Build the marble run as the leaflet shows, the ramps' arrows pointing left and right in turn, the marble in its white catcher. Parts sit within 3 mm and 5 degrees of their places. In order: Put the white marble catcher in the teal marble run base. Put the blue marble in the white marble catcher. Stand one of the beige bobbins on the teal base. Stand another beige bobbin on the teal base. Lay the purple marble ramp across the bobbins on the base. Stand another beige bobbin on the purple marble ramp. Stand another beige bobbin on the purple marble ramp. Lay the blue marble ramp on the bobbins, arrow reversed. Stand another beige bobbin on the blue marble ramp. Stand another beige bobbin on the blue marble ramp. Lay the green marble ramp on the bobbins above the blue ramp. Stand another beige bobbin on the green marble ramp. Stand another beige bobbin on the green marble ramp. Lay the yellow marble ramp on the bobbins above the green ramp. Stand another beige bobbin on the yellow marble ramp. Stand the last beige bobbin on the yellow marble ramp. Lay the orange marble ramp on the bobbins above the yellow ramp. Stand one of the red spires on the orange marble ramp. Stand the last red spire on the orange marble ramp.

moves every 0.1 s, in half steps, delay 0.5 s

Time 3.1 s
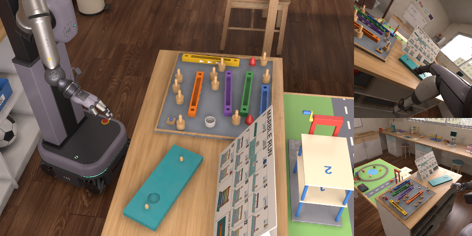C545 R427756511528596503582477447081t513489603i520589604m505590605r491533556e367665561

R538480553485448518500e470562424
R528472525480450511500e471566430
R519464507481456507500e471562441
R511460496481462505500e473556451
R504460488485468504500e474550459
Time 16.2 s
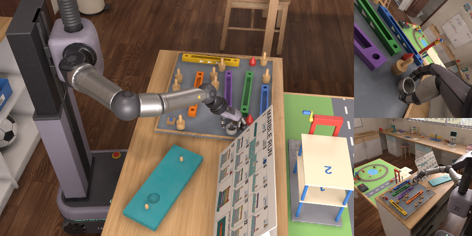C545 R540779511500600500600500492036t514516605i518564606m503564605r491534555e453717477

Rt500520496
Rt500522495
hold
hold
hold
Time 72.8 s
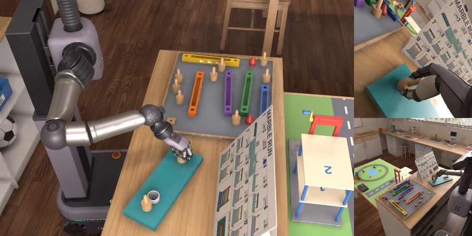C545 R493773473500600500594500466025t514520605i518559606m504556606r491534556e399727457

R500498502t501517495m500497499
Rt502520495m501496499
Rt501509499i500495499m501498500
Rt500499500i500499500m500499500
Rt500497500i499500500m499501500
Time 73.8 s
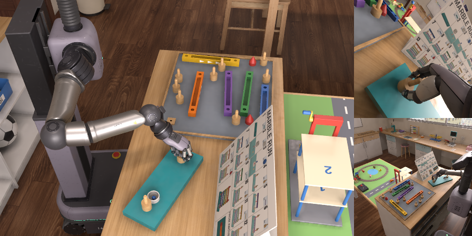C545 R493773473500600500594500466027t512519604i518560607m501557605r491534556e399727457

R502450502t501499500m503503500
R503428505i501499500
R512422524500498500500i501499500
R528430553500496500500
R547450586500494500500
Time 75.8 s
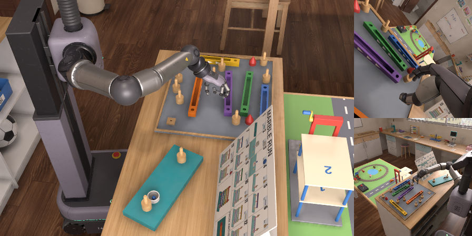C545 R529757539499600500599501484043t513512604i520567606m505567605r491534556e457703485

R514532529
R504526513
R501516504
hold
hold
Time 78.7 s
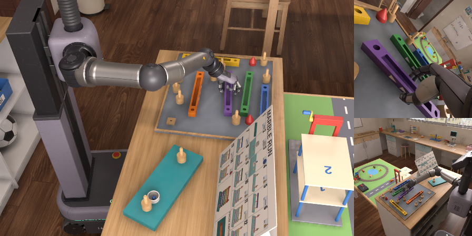C545 R541779562500600500600500491033t513517604i519563606m504563605r491534556e471714507

Rt501516497m500489497
Rt500517496m500488495
Rt500519496
hold
hold
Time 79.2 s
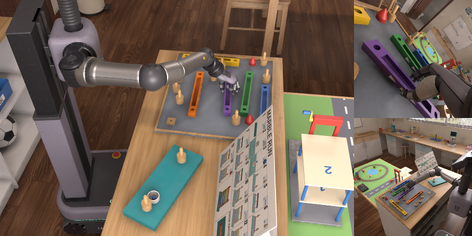C545 R541779562500600500600500491025t514519606i518557606m503557606r491534556e471714507

R498482502
R498462502
R500434502
R498414500500502500500
R490412486e487460480
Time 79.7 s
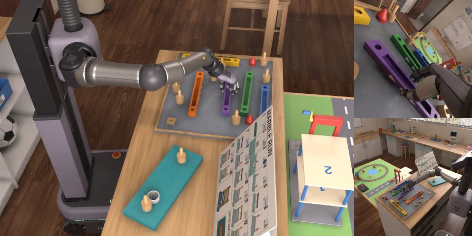C545 R541779562500600500600500491025t514519606i518556606m502555606r491534556e471714507

R479420468500504500500e480466460
R462438435500506500500e465470430
R444452404500510500500e450474407
R430468378500512500500e433486388
R422478366500514502500e419494384
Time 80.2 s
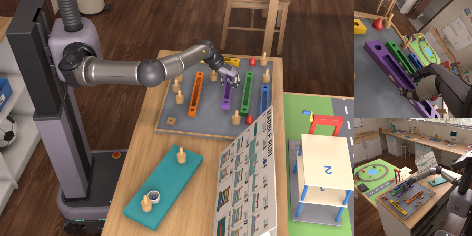C545 R541766561500600500599500490025t514519606i518556606m502555606r491534556e469708506

R421486362500514502500e407508384
R419488361500514502500e398516393
R419488361500514500500e387526399
R419488360498516500500e381536410
R421486360498516500500
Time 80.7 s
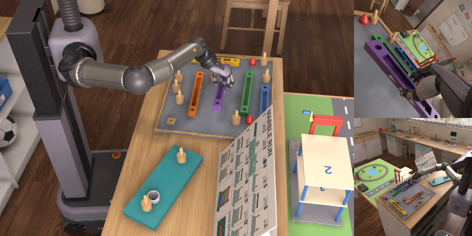C545 R530757540500600500599500483025t514519606i518556606m502555606r491534556e458703486

R421488360498514502500
R421488362500514502500
R421488362500514502500
R421488362500514502500
R421488362500514500500
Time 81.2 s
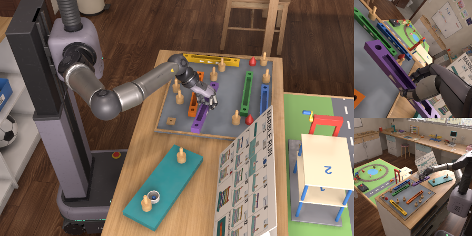C545 R513754510501600500596500472025t514519606i518556606m502555606r491534556e434709464

R420488364500514500500
R424488368498514500500
R432492380498514502500
R441496397498512502500
R456502422500508502500
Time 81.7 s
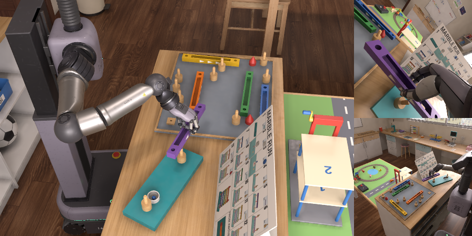C545 R496752479500600501593500462025t514519606i518556606m502555606r491534556e406723457

R468508444500506500500
R483516467
R492522487
R496518497
R500510502
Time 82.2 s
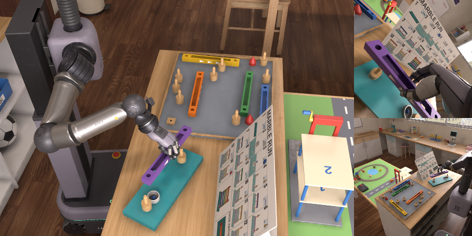C545 R482751454500600500589500454025t514519606i518556606m502555606r491534556e391734459

hold
hold
hold
hold
hold
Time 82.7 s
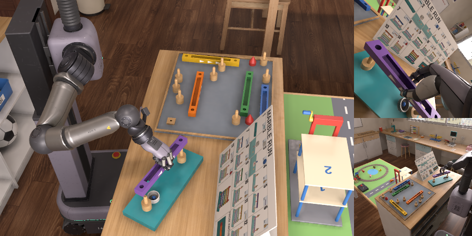C545 R479754449500600500588500453025t514519606i518556606m502555606r491534556e388736460

R502498502
R504498503
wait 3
R502508498502496502500
R505516497504494503500
R505518497504494503500
R504514501
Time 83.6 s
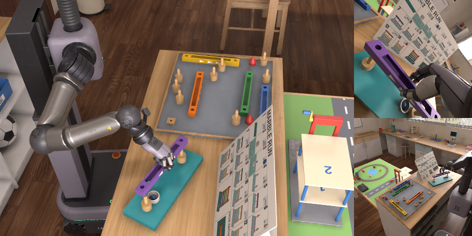C545 R480754450500600500588500453025t514519606i518556606m502555606r491534556e388735460

hold
hold
R500500502
hold
hold
R500500502502500500500
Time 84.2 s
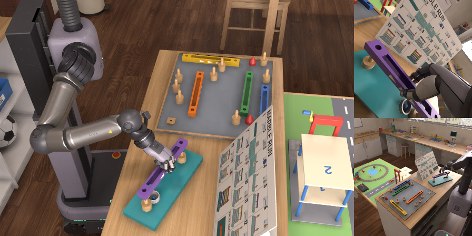C545 R480757449499600502590502456025t514519606i518556606m502555606r491534556e388735460

R498500500
R498504500
R500508502
R500510502
R500512502
R500512502
R500512502
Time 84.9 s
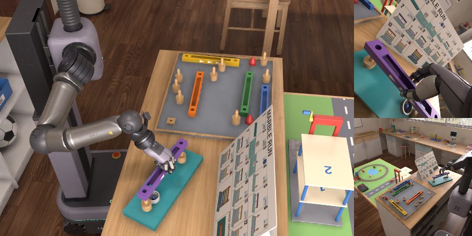C545 R480758449499600503590503456025t514519606i518556606m502555606r491534556e388735460

R500512502
R500514502
R500514502
R500512502
R502512502
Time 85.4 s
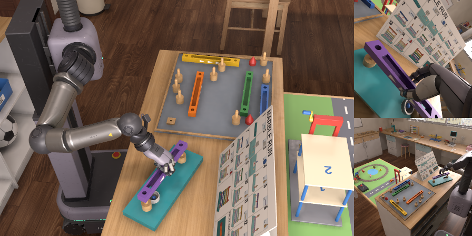C545 R480761449499600503590503456025t514519606i518556606m502555606r491534556e387736460

R502512502
R502512502
R500512502
R500512502
R500512502
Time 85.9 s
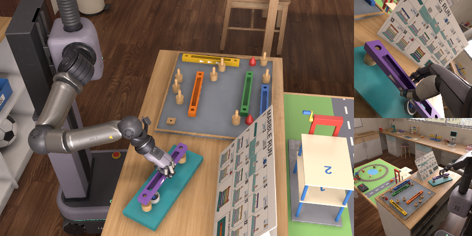C545 R480764449499600503590503456025t514519606i518556606m502555606r491534556e386736461

R500512502
hold
hold
Rt498506498m501499499
Rt499503499i500496499m501500500
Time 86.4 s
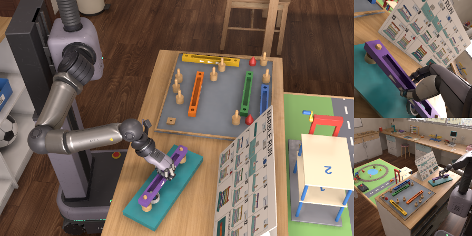C545 R480767449499600503590503456025t514519606i518556606m502555606r491534556e386737461

Rt500501500i500501500m500499500
Rt500499500i500502500m499501500
Rt500498500i500503500m499502500
Rt500497500i500504500m499504500
R502496502t500494499i500508499m500508499
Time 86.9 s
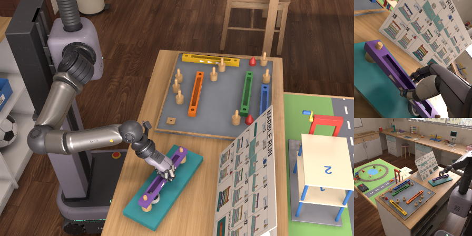C545 R480768449499600503590503456026t514518606i518556606m503556606r491534556e385737461

R501482504t499494499i501508499m502509499
R506466511t499497499m503507500
R518452537500502500500t499499499
R531448570500506500500t499501500i501501500
R546460605498510500500t499501500i501500500m501500500
R559474627498512500500
R567486640498514500500
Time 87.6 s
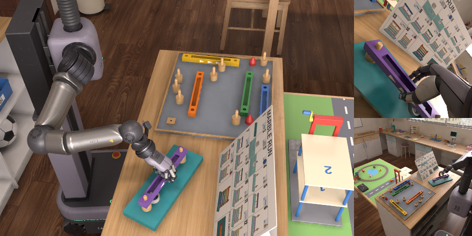C545 R480767449499600503590503456043t514511605i519566605m503565605r491534556e386736461

R570492643498514500500
R579496638498514500500
R586496631500514500500
R600496621500516498500
R609496615498516498500
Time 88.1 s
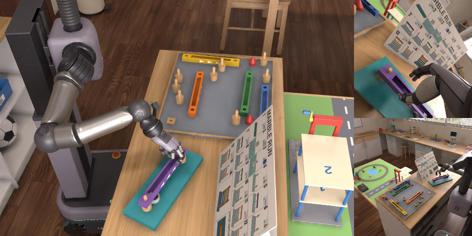C545 R489759467499600503587502450044t513511605i520567605m505567606r491534556e400728457

R621494604498516498500e652440587
R626494597498514500500e642458602
R628496587500512498500e625476607
R625498581498512498500e610490613
R611502568498510498500
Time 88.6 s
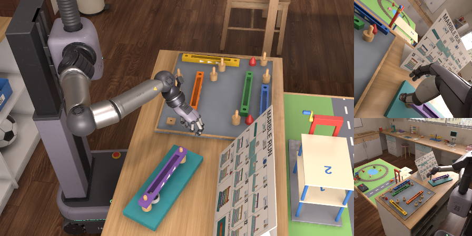C545 R507758495499600502581502441043t513511605i520567605m505567606r491534556e432709463

R592510557498508498500
R563522538500506498500
R539530522500504498500
R517528511
R507520505
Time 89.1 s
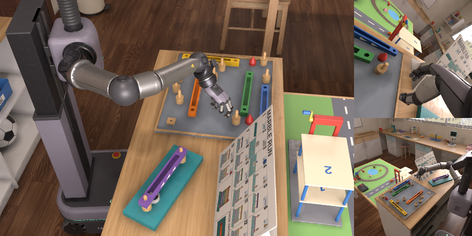C545 R534758515499600500574501433043t513511605i520567605m505567606r491534556e459703487

hold
hold
R498498502
hold
hold
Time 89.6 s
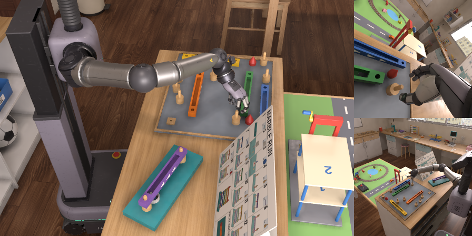C545 R546763521499600500571501430043t513511605i520567605m505567606r491534556e466706497

hold
hold
R496496501
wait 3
R498514502
R498532502
R495552503
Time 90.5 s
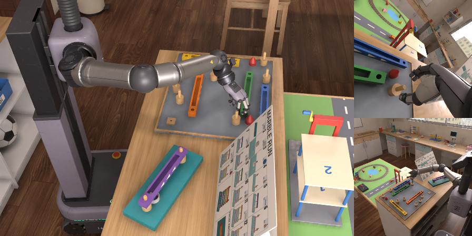C545 R546764521500600500571500430043t513511605i520567605m505567606r491534556e466706497

R497562504e508532503
R497556504
R498544502
R498524502
R498510502
hold
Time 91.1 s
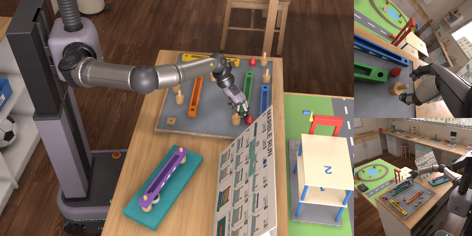C545 R545770521500600500571500430043t513511605i520567605m505567606r491534556e466709497

hold
R498498502t501507500i498494500m498494500
Rt501512500i498493501m498491500
Ri498493501m499491500
Ri499493500m500493500
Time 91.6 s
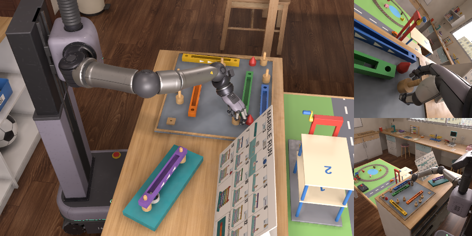C545 R545778521500600500571500430043t513511605i520567605m505567606r491534556e467713497

Rt500505500i499491499
Rt501507499i500490498m500494498
Rt501511497m500492497
Rt501514497m499492497
Rt501516496
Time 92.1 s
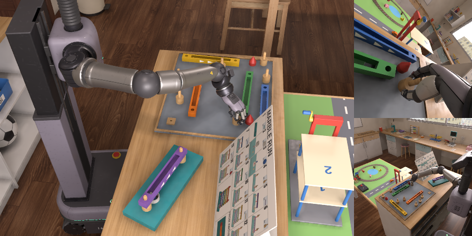C545 R545778521500600500571500430027t514520605i518561606m504558606r491534556e467713497

Rt501518496
hold
hold
R498482502
R500462502
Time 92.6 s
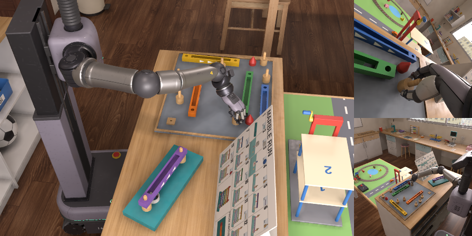C545 R545778521500600500571500430025t514519605i518558606m502554605r491534556e467713497

R500434502
R496414501
R489410492e484464483
R477418480498498500500e475468468
R455434450498496500500e455476436
R433450423500494500500
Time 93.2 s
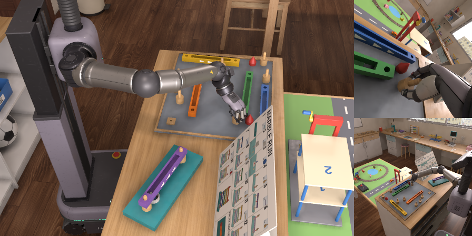C545 R545774521500600500571500430024t514520605i518559606m502554605r491534556e466710497

R413466399500492500500
R401478387500492500500
R397484382500492500500
R395486382500492502500
R395488382500490502500
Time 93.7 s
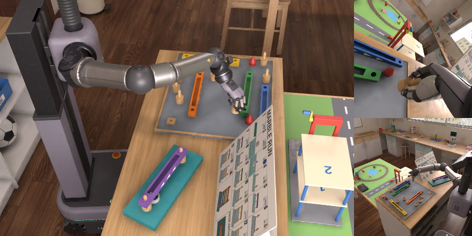C545 R541757516500600499572500431024t514520605i518559606m502554605r491534556e459703487

R395488382500490502500
R398490380500492500500
R398488380500492500500
R398488380500492500500
R398488380500492502500e383588496
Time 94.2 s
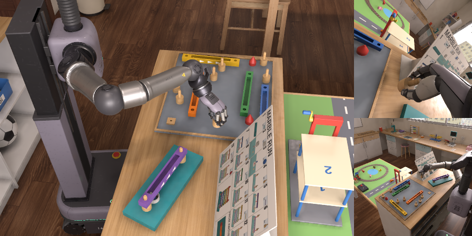C545 R520753491500600500576500436024t514520605i518559606m502554605r491534556e433707465

R398490380500492502500e392578507
R398490380500492502500
R398490380498490502500
R401488385498490502500
R411492397498492502500
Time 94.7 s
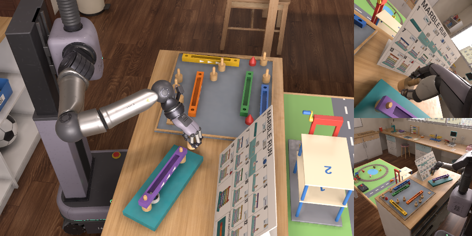C545 R498750464501600500581499441024t514520605i518559606m502554605r491534556e405725457

R425496413500494500500
R444502434500496500500
R459508453500496500500
R478516474
R490524488
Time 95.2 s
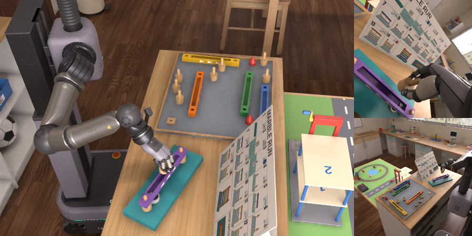C545 R476748438500600500585500447024t514520605i518559606m502554605r491534556e388737461

R498520498498500502500
hold
hold
hold
hold
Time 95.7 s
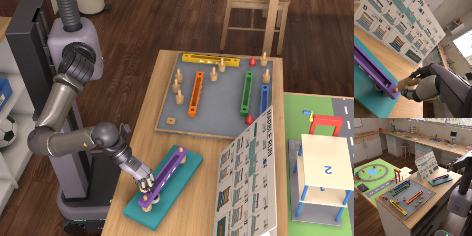C545 R466750426500600500586500450024t514520605i518559606m502554605r491534556e384740463

hold
R502498502
R504498503
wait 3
R502512502502500500500
R502522500
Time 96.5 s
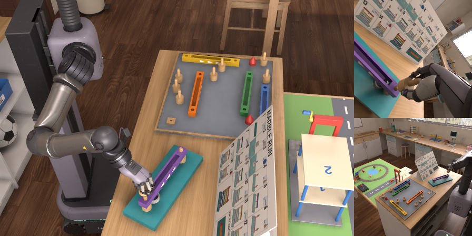C545 R466752425500600500586500449024t514520605i518559606m502554605r491534556e383741463

R502524500
R500518500
R500510502
hold
hold
R502498502
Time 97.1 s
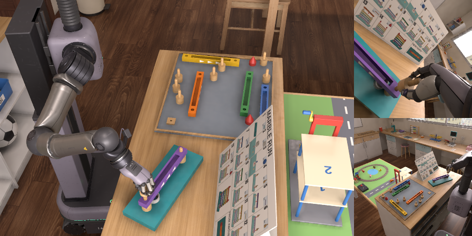C545 R466755425500600500586500449024t514520605i518559606m502554605r491534556e383741463

hold
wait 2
R499500504
R499504504
R500510502
R500512502
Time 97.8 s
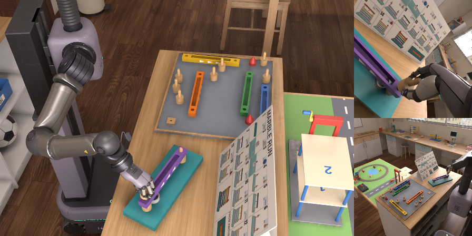C545 R466756425500600501586501449024t514520605i518559606m502554605r491534556e382741463

R500514502
R500512502
R500512502500500498500
R500512502
R502512502
R502506502
hold
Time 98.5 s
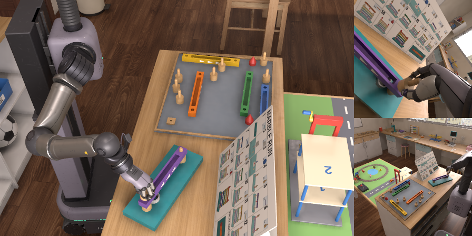C545 R466759425500600501586501449024t514520605i518559606m502554605r491534556e381742464

hold
Rt499502499i500495499m501501500
Rt500501500i500499500m501500500
Rt500499500i500501500m500501500
Rt500498500i499503500m499502500
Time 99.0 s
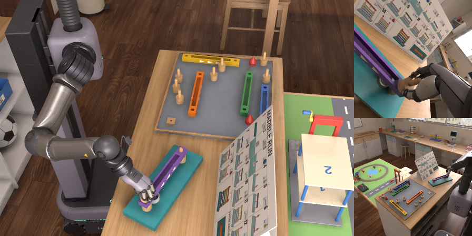C545 R466761426501600501586500449024t514520605i518559606m502554605r491534556e381743464

Rt500497500i499504500m499503500
R502496502t500494500i500506500m500507500
R502480502t500493499i501506499m502509500
R502460502t499495499e513498494
R501436506i501501499m503504500
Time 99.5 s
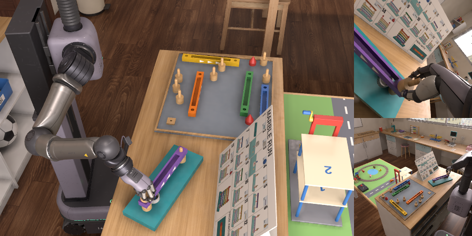C545 R466761425500600501586500449028t514518605i518561606m502556605r491534556e381743464

R504420513t499500500i501500500m502502500
R518426539500502502500
R535444572500504502500
R552472607500506500500
R562492629500508500500
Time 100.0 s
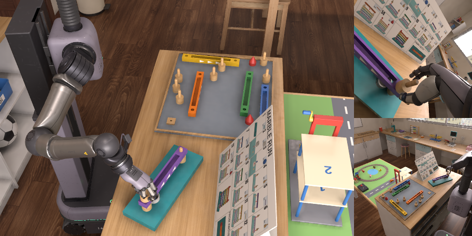C545 R466756426501600501586500449043t513511604i519568605m504566605r491534556e382742463

R568508643500508500500
R570512647500508500500
R565516648500508500500
R559516649500508500500
R553516652500508500500
